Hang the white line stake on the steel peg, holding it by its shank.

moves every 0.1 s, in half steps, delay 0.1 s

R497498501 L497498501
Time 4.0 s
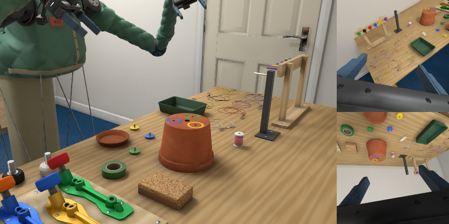C520 R442524479574567489510504599110e305554441 L527513622538554425410539482110e481570750

hold
R503500499
R511504498503498499500
R520508497504496500500
R529512496506496500500 L499498502
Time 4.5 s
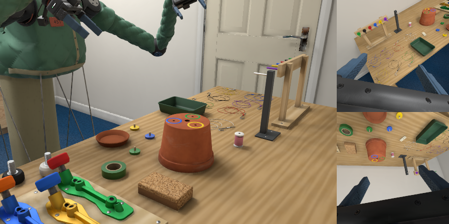C520 R444525479574567491509503600110e305555441 L527513622538554425410538482110e481570750

R539518494506496500500e535514498
R548524493508494501500e537516499
R556528494511494500500e545520500
R566534495511492500500e555524502
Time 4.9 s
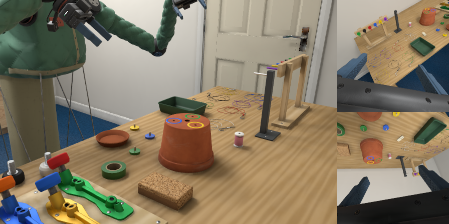C520 R453530477574568497506498600110e311558441 L528513622538554425410538482110e481570750

R574540498510490502500e562524500
R581542501510490502500e568524502
R588548506511490500500e573524505
R594554513511490500500e577524506
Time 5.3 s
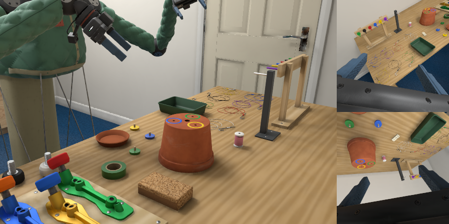C520 R470539477573568508499490599110e322562441 L528513622538554425410538482110e481570750

R597558516508488501500e581520506
R604562521507488503500e590512505 L497496503
R606564526506488502500e592506506
R604564529504488501500e593502508
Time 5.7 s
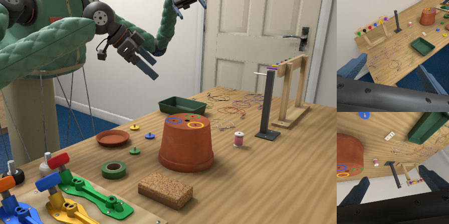C520 R491552480570569518491484598110e338565441 L527513622538554425410538482110e481570750

R601566533501488503500e594498511
R600568534499488504500e596494511
R598568536497488503500e596488513
R590564533497490503500e591484514
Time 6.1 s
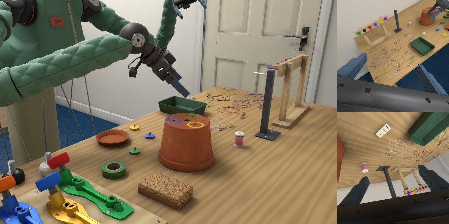C520 R512567487566571524483483597110e356564443 L528513622538554425410538482110e481570750

R585562530495490502500e589480515
R577558528493490502500e584478515
R572552524491492501500e582474516
R566548519489492502500e577474517
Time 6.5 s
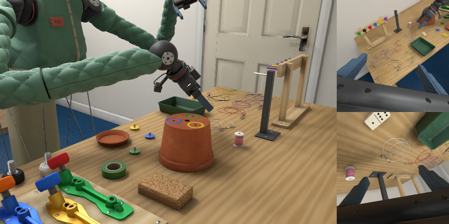C520 R528579492563573527476485596110e373559445 L528513622538554425410538482110e481570750

R557544513489492502500e571472517
R548538508489494500500e563472516
R544530504489496500500e556476517
R536526501491496501500e551480518
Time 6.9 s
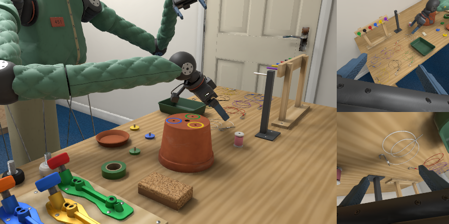C520 R543590495561576524471493595110e386552447 L528513622538554425410538482110e481570750

R529520498491496501500e546482515
R521516495492498499500e536486512
R516510498494498500500e532490512
R509504499
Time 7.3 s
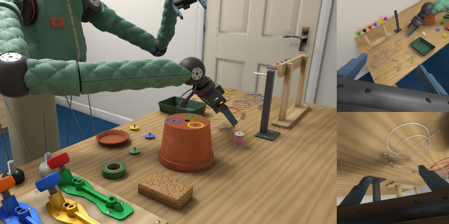C520 R549595495560577521469499595110e393548449 L528513622538554425410538482110e481570750

R503498499
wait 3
R498498499
R496496499
hold
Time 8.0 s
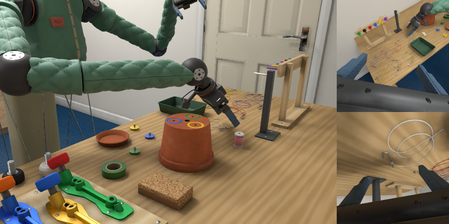C520 R550595495560578520468500595110e395547449 L528513622538554425410538482110e481570751

hold
hold
R498498499500500500460
R498502499500500500460
R497504501500500500460
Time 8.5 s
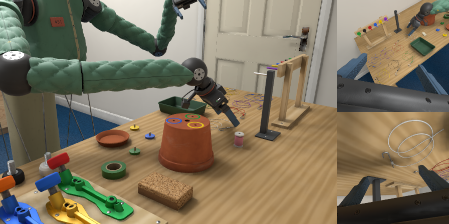C520 R550595495560578520468500595110e395547449 L528513622538554425410538482110e481570751

R497508501500500500460
R500508500500500500460
R500508500500500500470
R500506500
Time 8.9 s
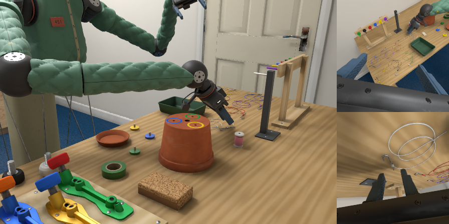C520 R550597495559578520468500595036e395548450 L528513622538554425410538482110e481570751

R499508502
R499508502
R500506500
R498506499
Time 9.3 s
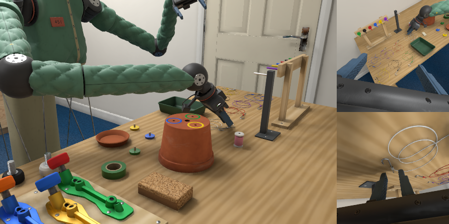C520 R551600496559578520468500595026e396549450 L528513622538554425410538482110e481570751

R498508499
R498508499
R498506499
R497508501
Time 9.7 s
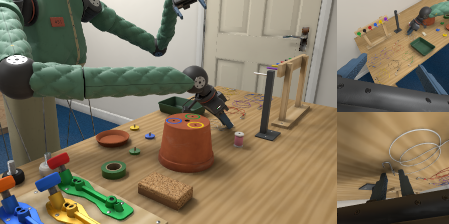C520 R551602495559578520468500595026e396550451 L528513622538554425410538482110e481570751

R497508501
R498506499
R496504499
R498496499
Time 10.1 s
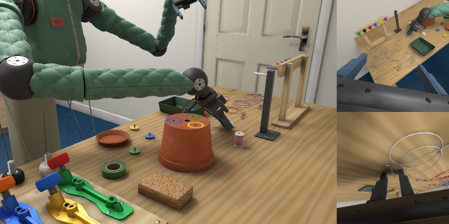C520 R551603496559578520468500595026e396550451 L527513622538554425410538482110e481570751

hold
hold
R496498500
hold
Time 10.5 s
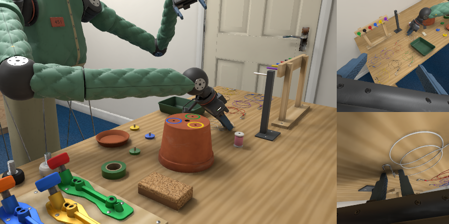C520 R551603495559578520468500595026e396550451 L528513622538554425409538482110e481570750

hold
R496496499500500500474
hold
hold
hold
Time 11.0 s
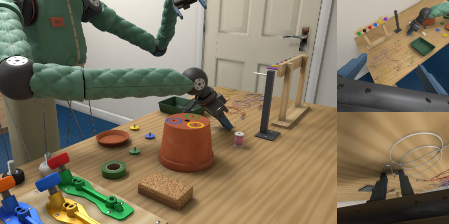C520 R551603495559578520468500595026e396550451 L528513622538554425410538482110e481570751

hold
hold
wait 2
R498486499
R497470501498498499500
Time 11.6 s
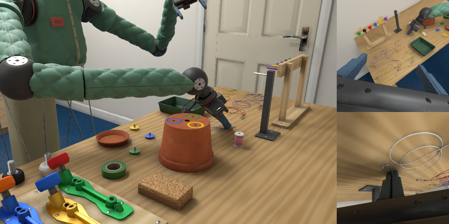C520 R551603495559578520468500595002e396550451 L528513622538554425410538482110e481570751

R499444502491494496500
R499426502483488494500
R499420502467476492500
R499430502452464490500
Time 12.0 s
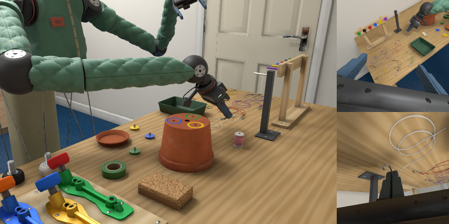C520 R551591496560578517463509592002e396546450 L528513622538554425410538482110e480570751

R502442501444460489500
R502454501443460491500
R502456501443458493500
R502460501441460497500e526448504
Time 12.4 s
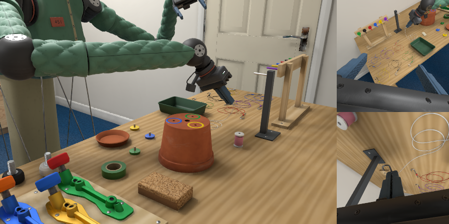C520 R552581496563578503441545567002e399536448 L528513622538554425410538482110e481570751

R504462501441460499500
R505462504440460500500
R506466502441460503500
R504470501442462506500
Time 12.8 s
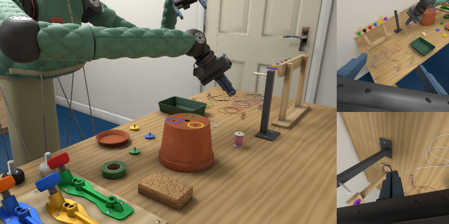C520 R553574497564576491429564529002e402524448 L528513622538554425410538482110e481570750

R504472500441462509500
R506474500440462511500
R508476501439462513500e540448524
R508478501440464516500e540446524
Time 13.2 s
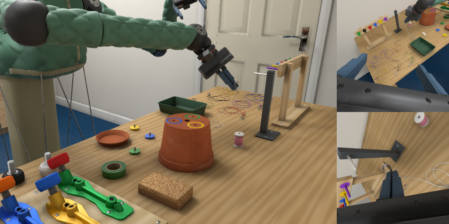C520 R555568497565572475424559473002e407514450 L528513622538554425410538482110e481570750

R508478497442466518500e540450528
R508482497442466518500e542454531
R510484495445468520500
R512484496452472520500
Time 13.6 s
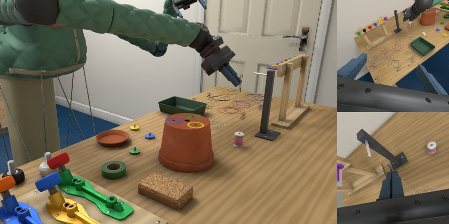C520 R557565497564567462430530435002e414502455 L528513622538554425410538482110e481570750

R511486494459478518500
R511486494468484516500
R512488492482492508500
R511490494492496503500
